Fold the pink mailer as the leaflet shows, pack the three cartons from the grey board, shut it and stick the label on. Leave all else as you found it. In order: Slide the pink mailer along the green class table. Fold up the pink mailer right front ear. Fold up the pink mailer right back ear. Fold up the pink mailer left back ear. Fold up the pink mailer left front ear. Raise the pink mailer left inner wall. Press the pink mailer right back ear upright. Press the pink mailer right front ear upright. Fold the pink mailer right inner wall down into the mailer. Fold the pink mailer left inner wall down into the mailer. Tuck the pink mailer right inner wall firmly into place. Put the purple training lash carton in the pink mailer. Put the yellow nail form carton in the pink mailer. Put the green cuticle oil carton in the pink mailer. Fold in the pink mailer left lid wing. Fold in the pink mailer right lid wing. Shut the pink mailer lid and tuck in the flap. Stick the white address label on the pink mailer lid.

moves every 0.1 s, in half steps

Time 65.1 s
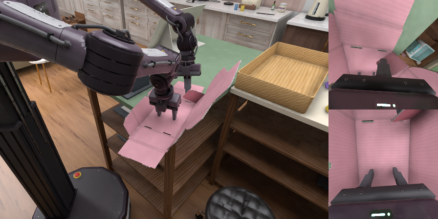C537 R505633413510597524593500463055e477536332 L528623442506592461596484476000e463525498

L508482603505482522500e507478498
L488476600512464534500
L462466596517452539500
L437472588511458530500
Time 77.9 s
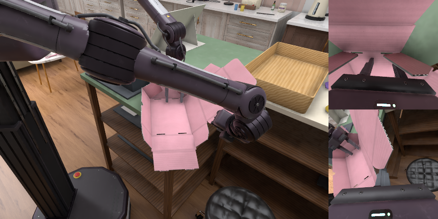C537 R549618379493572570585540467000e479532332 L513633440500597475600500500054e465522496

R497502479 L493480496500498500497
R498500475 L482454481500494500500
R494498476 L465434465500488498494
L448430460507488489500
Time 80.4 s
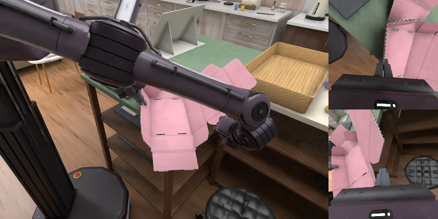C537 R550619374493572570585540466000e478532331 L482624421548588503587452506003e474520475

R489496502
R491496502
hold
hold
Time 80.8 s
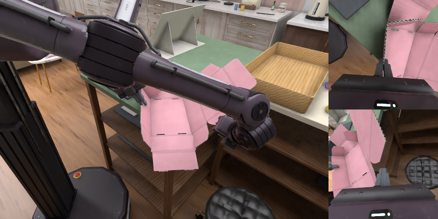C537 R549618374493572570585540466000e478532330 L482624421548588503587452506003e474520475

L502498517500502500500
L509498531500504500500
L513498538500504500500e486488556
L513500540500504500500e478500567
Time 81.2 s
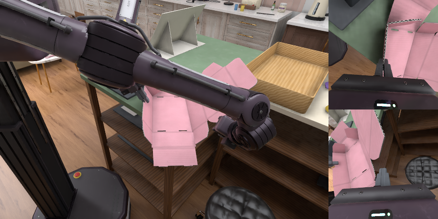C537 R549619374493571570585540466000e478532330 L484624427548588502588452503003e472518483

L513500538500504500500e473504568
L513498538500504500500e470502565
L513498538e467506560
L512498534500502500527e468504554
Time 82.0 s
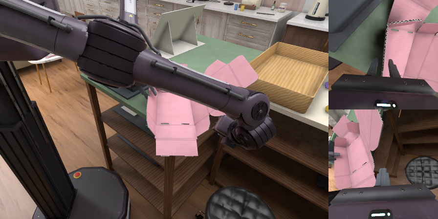C537 R549619374493572570585540466000e478532330 L489624437548588500588452500030e462519501

hold
L494492501
L477460503
L468428503500500502512
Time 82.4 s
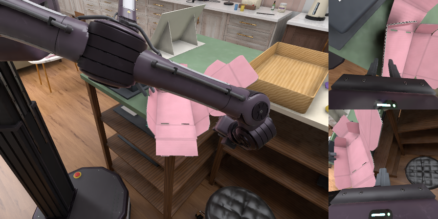C537 R549619374493572570585541466000e478532330 L486618437547588500588453500030e461518502

L505434505492502517500
L551456508484504531524e467450541
L580470509480506538500
R499498504 L587480507480506540506
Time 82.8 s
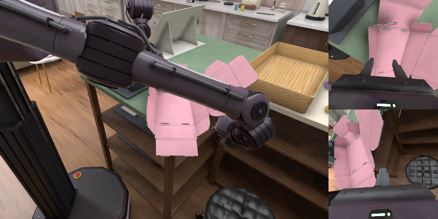C537 R549618374494572570585540466000e478532330 L498609439526596488597474501055e456509509

R503494521 L581512505480504538500
R506494536 L567546502481504535500
R504494528 L549570502486504525500
L533580500490502516500e538548447
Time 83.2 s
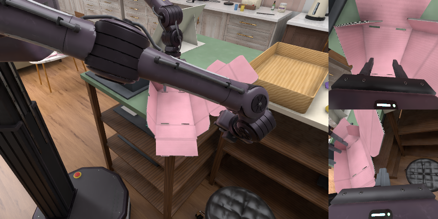C537 R552618380493572569585541466000e479533335 L512621440502597475600498500055e461514503

R492496500 L515576499496500509500e525540455
L502562499
L496540499
L496522501500500498500
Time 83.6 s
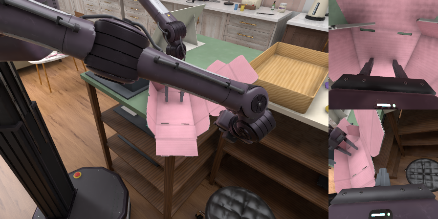C537 R551618379493572570585540466000e479533335 L513633439499597474600501500055e465522496

L498514500
L498514501
hold
hold
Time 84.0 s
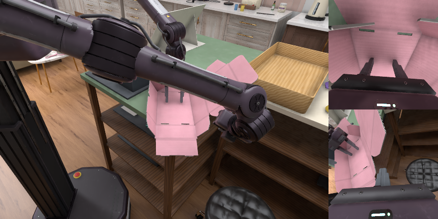C537 R551618379493572570585540466000e479533335 L513633439500597474600500500054e465522496

L496514501
hold
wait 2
R498496500
R500498498
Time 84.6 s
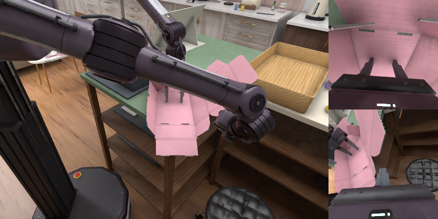C537 R551618379494572570585540466000e479533336 L513633439500597474600500500054e465522496

hold
R496498501
hold
hold
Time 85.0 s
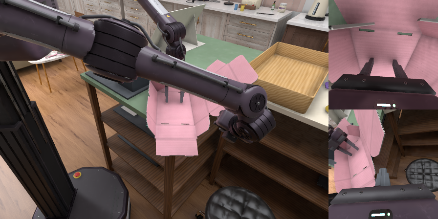C537 R551618379494572570585540466000e479533336 L513633439500597474600500500054e465522496

R473534524
R449566547498500500500
R437568548
R436546534497502497500
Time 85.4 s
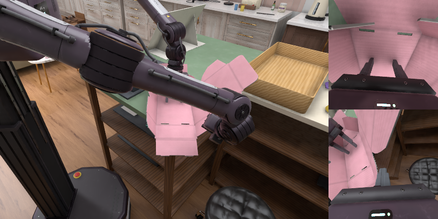C537 R543629387494572569585540466000e477537332 L513633439500597474600500500054e465522496

R438512520493502496500
R432488518486500497500
R437480532483500496500
R451474548483502494500e496478472
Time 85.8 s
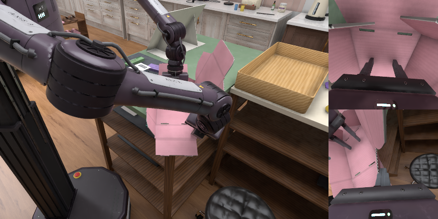C537 R531626389499578562586533461000e472534315 L513633439500597475600500500054e465522496

R466474564486502488500
R478480573488504483500
R492492566487508478500
R503500565488508472500 L496514501
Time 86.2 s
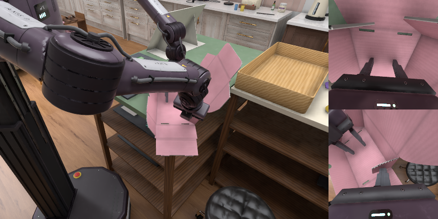C537 R526622403511584553587517454000e473532314 L513633440500597474600500500055e465523496

R514512561487508470500
R520516546488508474500
R500502498499500498500e503494503
R479484443511492523500
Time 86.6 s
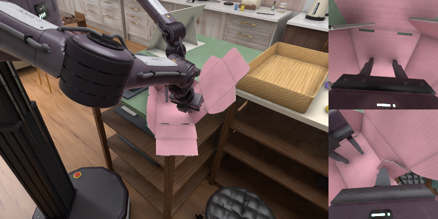C537 R528624411525585547587501451000e475534320 L513633440500597474600500500055e465523496

R473480409512490534500
R467484399508492535500
R446480411496494524500
R423474426483496512500e473462444
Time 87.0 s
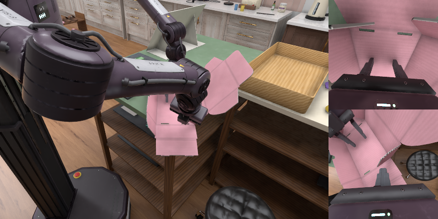C537 R520620391504586551587522456000e469529306 L513633440500597474600500500055e465523496

R408476440481500503500e467464442
R400484453484502498500
R395492466489502493500
R396500481492502490500
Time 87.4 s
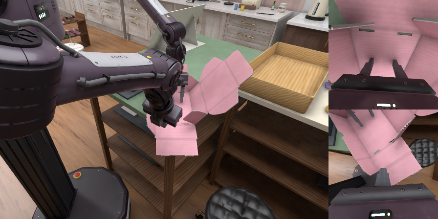C537 R498616381506591540587515453000e460524293 L513633440500597474600500500055e465523496

R399512494495502488500
R411526509496502491500
R446552536497500495500e517530523
R486570556e545540552
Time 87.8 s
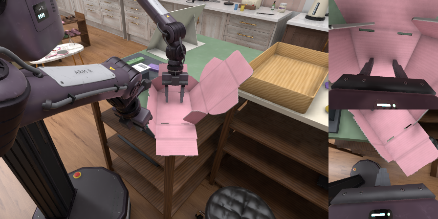C537 R480622383513592537587507451000e456528290 L513633440500597475600500500055e465523496

R527554542501500504500
R554526515502500507500
R563502505502498507500
R560490507502498509500
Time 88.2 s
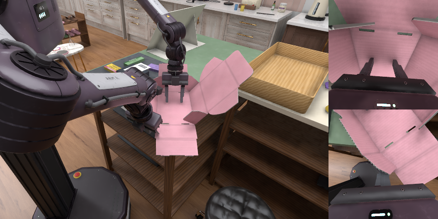C537 R490630389509592538587511452000e462532298 L513633440500597474600500500055e465523496

R555480520504498509500
R550476533504498509500
R540478547503498511500e539490551
R529484559503498511500e536496554
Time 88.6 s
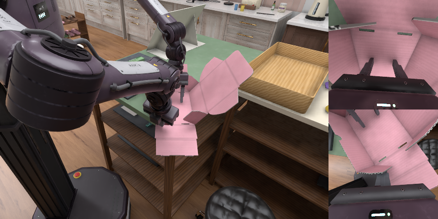C537 R500626395501591541586519454000e469530307 L513633440500597474600500500055e465523496

R515490565506498508500e528508552
R500498566508498508500
R483508562508498508500
R475512550507498506500
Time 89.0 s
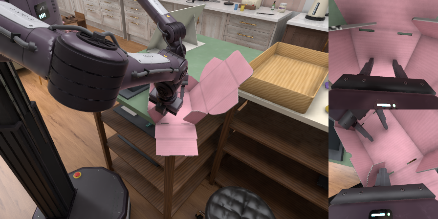C537 R501625409494589545586528456000e474533317 L513633440500597474600500500055e465523496

R495500503500500500500
R518490451495502495510
R521492415493508494506
R510500401492516498516e474478440
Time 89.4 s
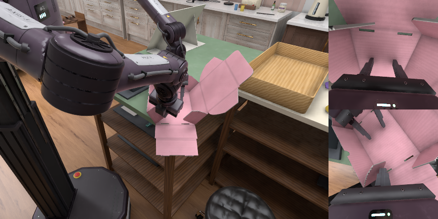C537 R502625402497590543585525454000e471532312 L513633440500597474600500500055e465523496

R515502405491540510500
R523504413492566525525
R525508415494578532500
R527506414494580532540
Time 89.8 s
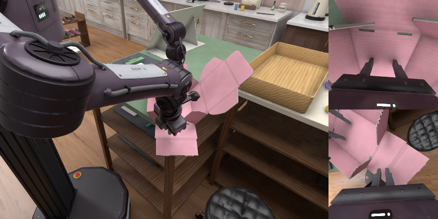C537 R507625382501592538553532421018e465531301 L513633440500597474600500500055e465523496

R527506414494580533526
R525504422495574530500e487498485
R516504452496546517500
R505500487
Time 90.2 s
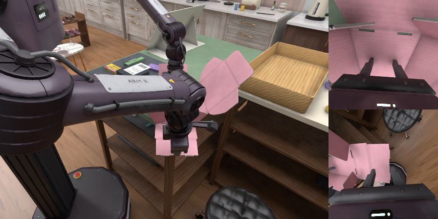C537 R512626366501594534501534406044e461531297 L513633440500597474600500500055e465523496

hold
R500498502500500500500
R500504502
R500526502
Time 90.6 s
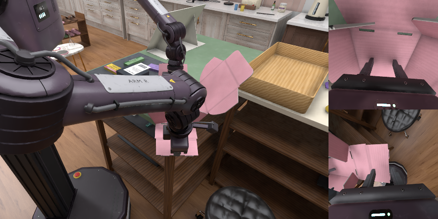C537 R512627366500594534500534406044e461531297 L513633440500597474600500500055e465523496

R499544504
R499538506
R498522508
R497510512
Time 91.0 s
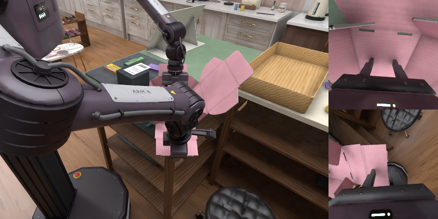C537 R512634367500594534500534406044e462535299 L513633440500597474600500500055e465522496

R498502516
R501494513
R501488506
R499478506498500500500
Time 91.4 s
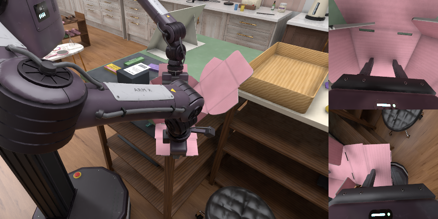C537 R512634369500594534500534406045e463535300 L513633440500597474600500500055e465523496

R500470510496500501500
R500466516494500501500
R501464523494500499500
R500462533494500499500
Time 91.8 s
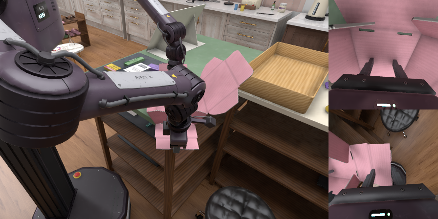C537 R512627371501596529499529404046e464532301 L513633440500597475600500500055e465523496

R500462543494502501500e526484527
R500470551491502502500
R501482554489502502460
R501500554482500500460
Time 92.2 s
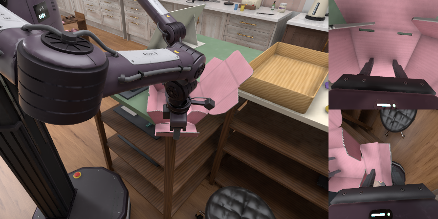C537 R512620380500598522498522402045e470530308 L513633440500597475600500500055e465523496

R499512547475496500460
R499510520484496500500
R499508494494498499470
R499506477498500500500
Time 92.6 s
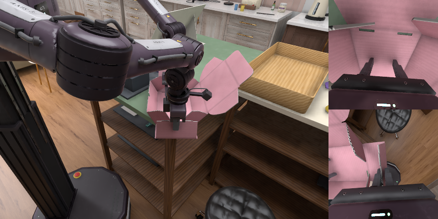C537 R512622384500600509500509400007e475530318 L513633440500597474600500500055e465523496

R499504479500500500500
R498504491
hold
hold
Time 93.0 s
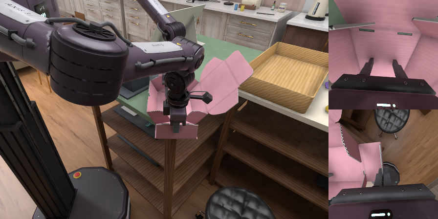C537 R512623381500600509500509400002e474530316 L513633440500597474600500500055e465523496

R499478504496500501500
R499454512492500500500
R498448524e518470527
R498452533498500500500e518462527
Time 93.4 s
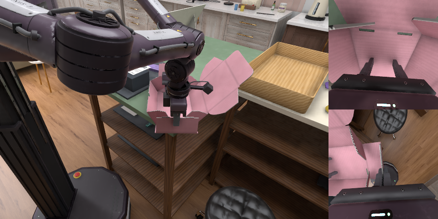C537 R512615384500600505500505400002e476526319 L513633440500597474600500500055e465523496

R500456543500500500500e518466535
R500464551e517476541
R500474558e516472543
R499484562e514476545
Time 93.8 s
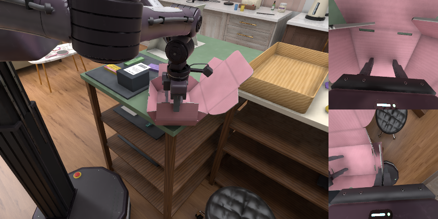C537 R512606392500600503499503400002e480518328 L513633440500597475600500500055e465523496

R500492568e511492548
R499502562e509496546
R500508518e503490511
R499512471e495492470 L496508501500500500506
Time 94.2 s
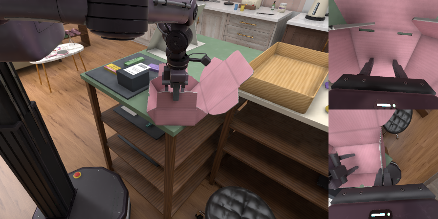C537 R512604402500600504500504400002e482514336 L513633440500597474600500500055e465523496

R498514448506500499500e492502449 L493470502504500501500
R497518444508500500500e489508444 L490428508508500500523
R498522448513500499500 L495400519515500499500
R496516456515500499500 L496402540523500499532
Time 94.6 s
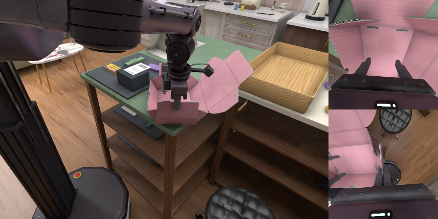C537 R512607391500600510500510400002e479515322 L513621442500598480600500500078e464514499

R494506474 L498416559525500500500
R496500491 L502436577523498499518e492452506
L508468595519496498500e486466515
L509496599515496498500
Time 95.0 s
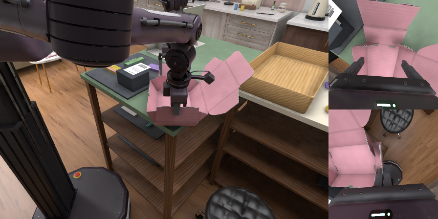C537 R512608388500599513500513401002e477516317 L513607458501600496600499502109e461504503

L506504561
L502500519
hold
R497498495502500499500
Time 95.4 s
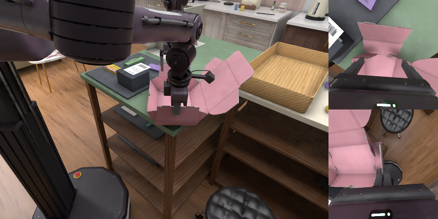C537 R512608388500599513500513401002e477516318 L515608466502600500600498502109e459504505

hold
hold
R498500500
hold
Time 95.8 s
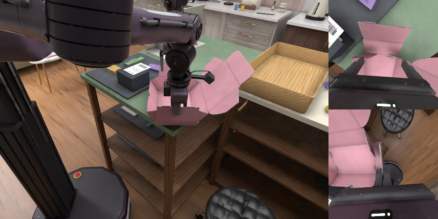C537 R512608388500599514500514401002e477516317 L514608466502600500600498502109e459504505

R498502500
hold
hold
R499500498
hold
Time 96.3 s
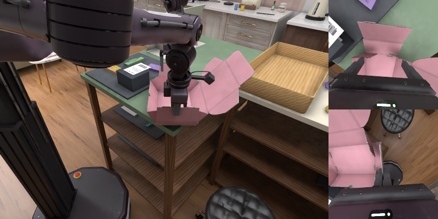C537 R512609388500599514500514401002e477516317 L514608466502600500600498502109e459504505

hold
hold
L501518496500496500500
L503536495500492500500
L503532495
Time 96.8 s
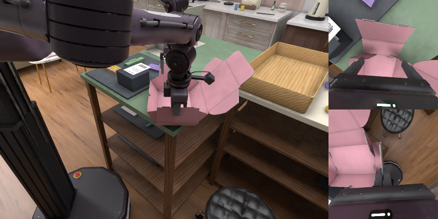C537 R512609388500599514500514401002e477516317 L515612466501600500600499505109e461506503

L500518498500498498460
L495512497500500498460
L489516495500502500460
L487520495500502500500
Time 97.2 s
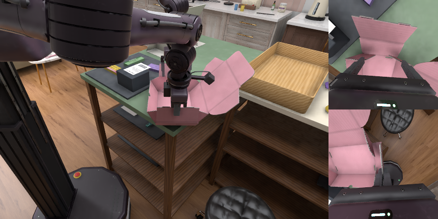C537 R512609388500599514500514401002e477516317 L516614465503600500600497506105e461507503

L487524493500502498460
L487532485500506502460
L486536480499508506460
L488532481499506506463
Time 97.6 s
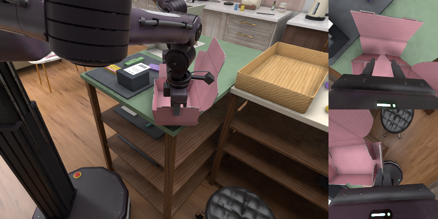C537 R512609388500599514500514401002e477517317 L514617463502600500600498503037e462509502

L491522485499504504500
L494512490500504502500
R500498502500500500540 L494510490500504502500
R498498501500500500540 L493510494
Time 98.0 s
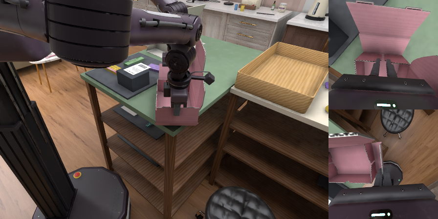C537 R512609388500599514500514401002e477517317 L514619460501600500600499500018e463510500

R498498500500500500540
R498500500500500500540
R498500500500500500540
R498500500500500500532
